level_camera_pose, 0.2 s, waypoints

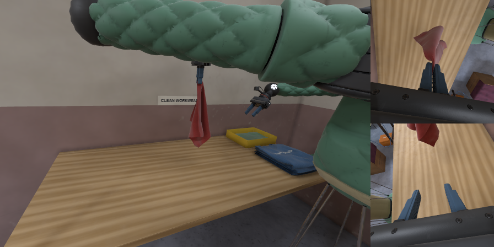R 418 202 1005, -64 71 -29, -40 0 92, 49. L 72 26 855, 0 100 -1, 40 -1 -91, 4. Base. Camera 531, 2 28 96, 100 -7 0
R605551501436571471460500592049 L518506464500600499540499409004 B500500500

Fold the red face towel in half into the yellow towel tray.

L518506464500600499540500408002 B500499500
